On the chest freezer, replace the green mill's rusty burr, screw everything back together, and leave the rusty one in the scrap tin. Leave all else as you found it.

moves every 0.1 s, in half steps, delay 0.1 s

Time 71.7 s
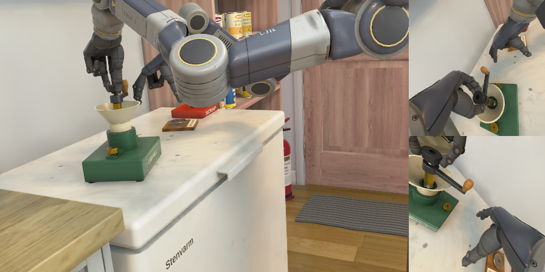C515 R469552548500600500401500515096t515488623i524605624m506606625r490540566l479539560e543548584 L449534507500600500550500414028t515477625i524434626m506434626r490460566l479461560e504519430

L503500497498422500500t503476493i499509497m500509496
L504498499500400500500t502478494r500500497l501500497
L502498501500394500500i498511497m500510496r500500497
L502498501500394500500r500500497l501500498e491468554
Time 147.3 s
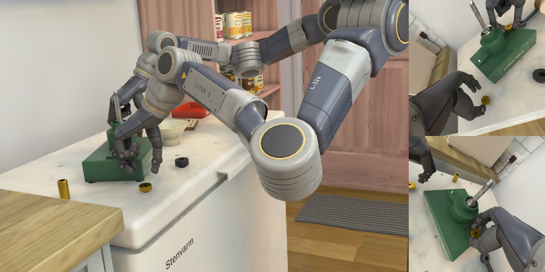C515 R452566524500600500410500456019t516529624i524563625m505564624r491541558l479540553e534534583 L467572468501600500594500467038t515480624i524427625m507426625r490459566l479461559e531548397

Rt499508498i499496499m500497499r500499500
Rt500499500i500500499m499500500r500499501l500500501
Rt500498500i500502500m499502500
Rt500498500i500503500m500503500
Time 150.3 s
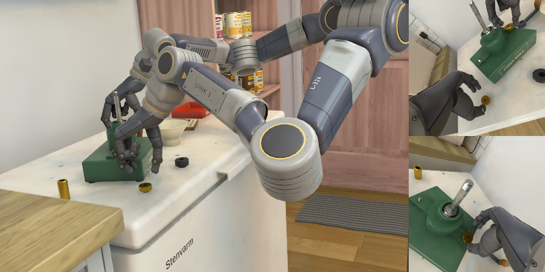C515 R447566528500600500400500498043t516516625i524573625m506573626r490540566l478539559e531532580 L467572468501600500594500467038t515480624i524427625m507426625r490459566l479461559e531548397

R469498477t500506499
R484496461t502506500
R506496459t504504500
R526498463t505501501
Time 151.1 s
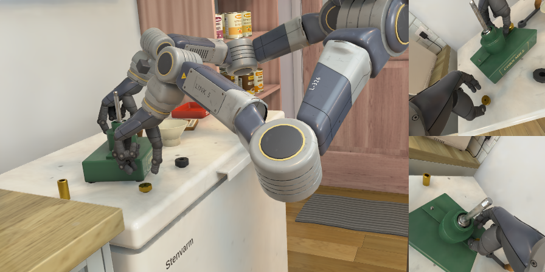C515 R448566520500600500400500497034t518524624i524573625m506573626r490540566l478539559e528531575 L467572468501600500594500467038t515480624i524427625m507426625r490459566l479461559e531548397

R501498543t497495500
R479498540t496497500
R465498523t495501500
R459498502
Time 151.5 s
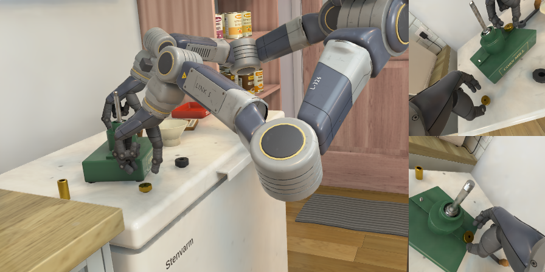C515 R446566528501600500400501498044t516515625i524573625m506573626r490540566l478539559e531531580 L467572468501600500594500467038t515480624i524427625m507426625r490459566l479461559e531548397

R468498479t499506499
R481496464t501507499
R502496458t504506500
R523498459t506502501
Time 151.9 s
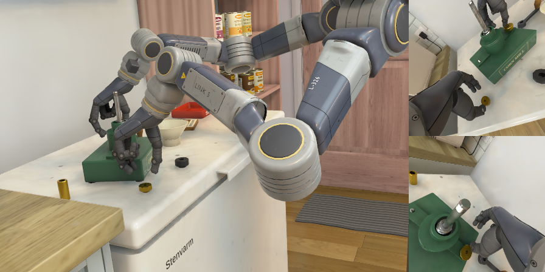C515 R440566524501600500400501497036t510522623i524573625m506573626r490540566l478539559e527529574 L467572468501600500594499467038t515480624i524427625m507426625r490459566l479461559e531548397

R539500476t506498501e506506507
R547500497t505495501e514508523
R538500521t502494501e518510531
R523500535t500496500
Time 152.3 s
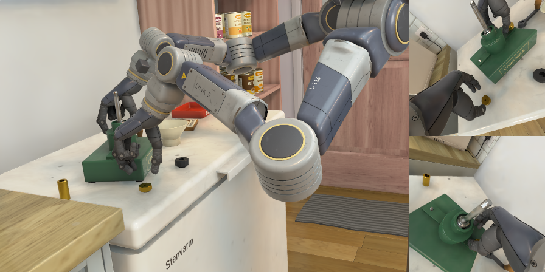C515 R447565520500600500400500497035t518523624i524573625m506573626r490540566l478539559e528530575 L467572468501600500594500467038t515480624i524427625m507426625r490459566l479461559e532548397

R504500542t497496500
R484498541t495498500
R468498527t495501500
R458498506t496504500
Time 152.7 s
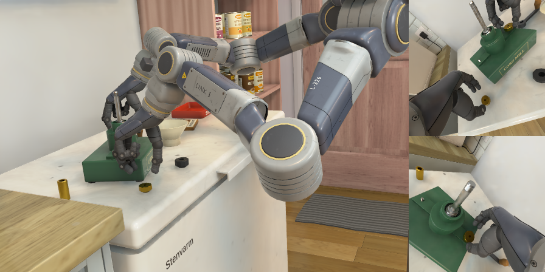C515 R447566528501600500400501498043t517515625i524573625m506573626r490540566l478539559e531531580 L467572468501600500594500467038t515480624i524427625m507426625r490459566l479461559e531548397

R465498482t498506499
R479498464t500506499
R500496459t503506500
R521498460t505502500e495498489
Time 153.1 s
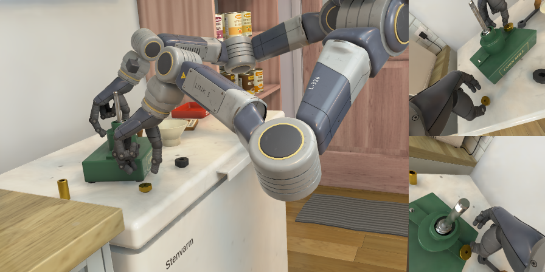C515 R440566525501600500400501497036t510522623i524573625m506573626r490540566l478539559e527529574 L467572468501600500594499467038t515480624i524427625m507426625r490459566l479461559e531548397

R536500472t505499501e503502505
R546500493t504495501
R541500516t502493501
R528498536t500493501
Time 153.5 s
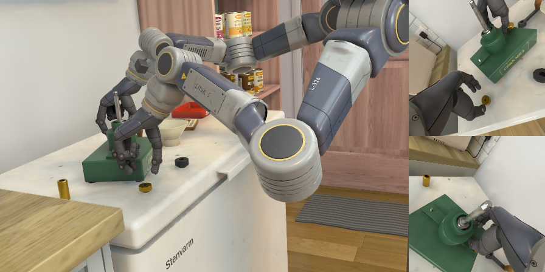C515 R446565519500600500400500497033t517526624i524573625m506573626r490540566l478539559e528530575 L467572468501600500594500467038t515480624i524427625m507426625r490459566l479461559e532548397

R508500541t498494501
R488500542t496496500
R470498528t496499500
R459498510t496503499
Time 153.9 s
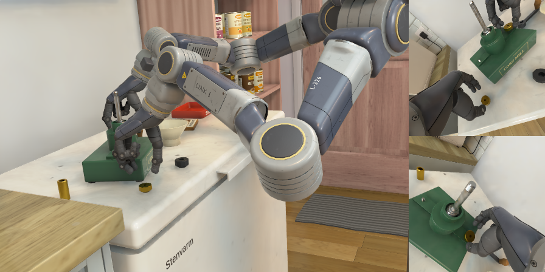C515 R447565528501600500400501498043t517515625i524573625m506573626r490540566l478539559e531531580 L467572468501600500594500467038t515480624i524427625m507426625r490459566l479461559e531548397

R464498486
R475498467t500506499
R496496458t502506500e483488473
R517496454t505504500
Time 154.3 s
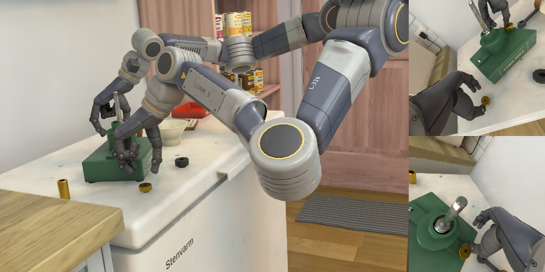C515 R440565525501600500400501497038t510521623i524573625m506573626r490540566l478539559e527529575 L467572468501600500594499467038t515480624i524427625m507426625r490459566l479461559e531548397

R535498468t506499501
R547500488t505496501
R547500513t502494502
R541500533t500494501
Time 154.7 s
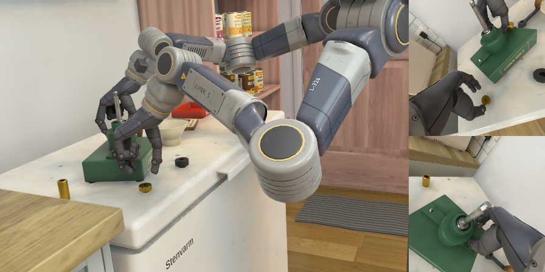C515 R447565520500600500400500497034t517524624i524573625m506573626r490540566l478539559e528530575 L467572468501600500594500467038t515480624i524427625m507426625r490459566l479461559e531549397

R528500528t499496501
R512498514t498498500
R504498501t498500500
hold
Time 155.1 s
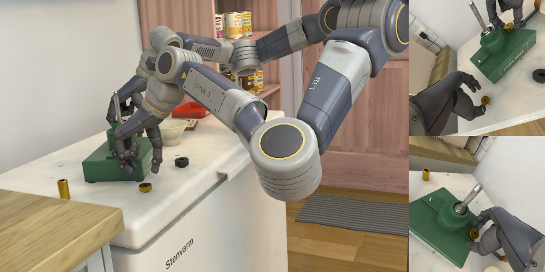C515 R451565525500600500400500498039t516519625i524573625m506573626r490540566l478539559e531532581 L467572468501600500594499467038t515480624i524427625m507426625r490459566l479461559e531549397

hold
hold
R484500518
R467500531
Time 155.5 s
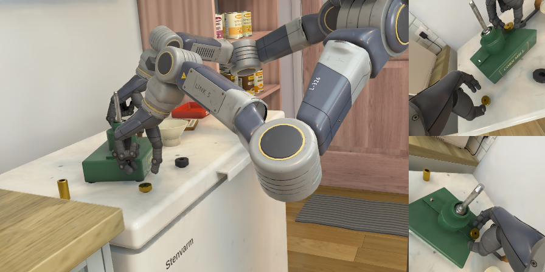C515 R451565525500600500400500497039t515520625i524573625m506573626r490540566l478539559e531532580 L467572468501600500594500467038t515480624i524427625m507426625r490459566l479461559e531548397

R460498522e490482492
R460496504t500503499
R467498482499500502500
R479498464t502504499
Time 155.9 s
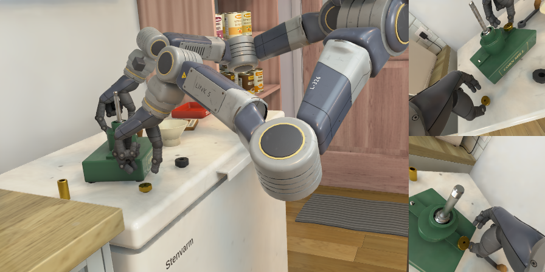C515 R442565528501600500400501498039t513520624i524573625m506573626r490540566l478539559e529529578 L467572468501600500594500467038t515480624i524427625m507426625r490459566l479461559e531548397

R500498459
R521498462t502499500
R538500478
R547500497t501496501
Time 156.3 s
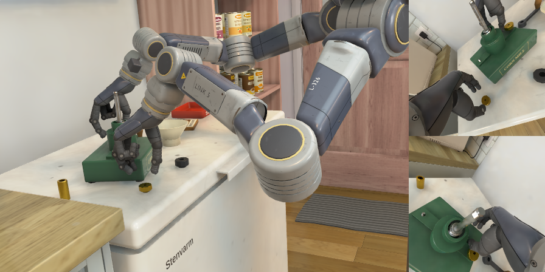C515 R443565520500600500400500497035t516524624i524573625m506573626r490540566l478539559e527529573 L467572468501600500594499467038t515480624i524427625m507426625r490459566l479461559e531548397

R544500520t500496501
R537500532e521508536
R523500525
Rt499500500
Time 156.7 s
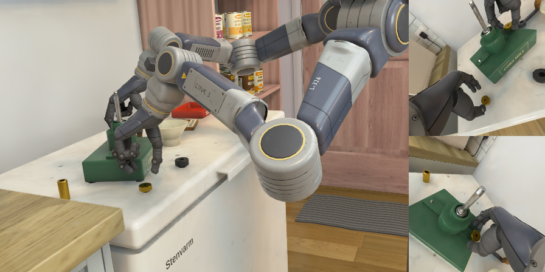C515 R451565524499600500400499498039t516520625i524573625m506573626r490540566l478539559e531532580 L467572468501600500594499467038t515480624i524427625m507426625r490459566l479461559e531548397

R504498499
Rt499501500
R502498500500508500500t499505500i500496500m500495500
R502500501500544500500t500505500i500495500m500494500
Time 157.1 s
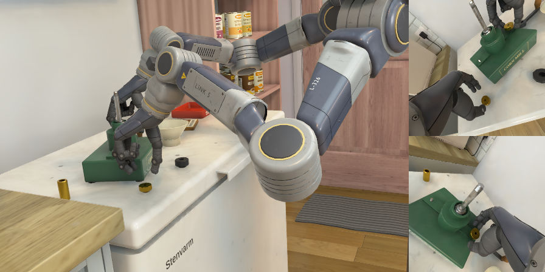C515 R452565524500600500400500498038t515520625i524573625m506573626r490540566l478539559e532532581 L467572468501600500594499467038t515480624i524427625m507426625r490459566l479461559e531548397

R502500501500584498500t500505500i500495500m500494500
R500500500500602500500t500505500i500495500m500494500e457482420
R500498498502598500500t500504500i500495500m500494500
R502498500502562501500t500505500i500495500m500494500
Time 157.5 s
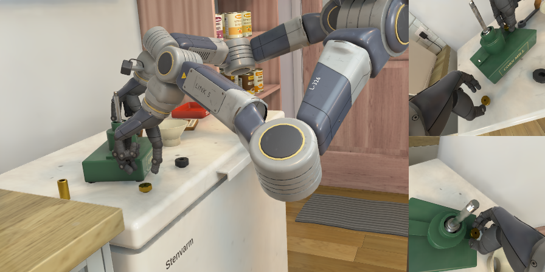C515 R451566524500600499417501556025t515526625i524566625m506565626r490540566l478539559e526530571 L467572468501600500594499467038t515480624i524427625m507426625r490459566l479461559e531548397

R504498501500514502500t500499500i500494500m500499499
R503498503500458500500t500499500i500494500
R502500501500414498500t500505499i499499499m500496498e531512573
R504500501500396500500t501511498i499499499m500493499r500500499l501500499
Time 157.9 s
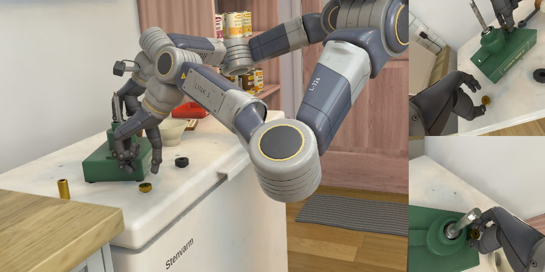C515 R451565524500600500414500551022t515526625i524561626m506564625r490540566l478539559e525530567 L467572468501600500594499467038t515480624i524427625m507426625r490459566l479461559e531549397

R504500501500392500500t501516496i499497498m500492498r500500497l501501497e541512572
R502498501500396500500t501515496i499494498
R502496501498404500500m500492497r500500497l501500497e522498538
R502494501499426502500r500500497l500500498
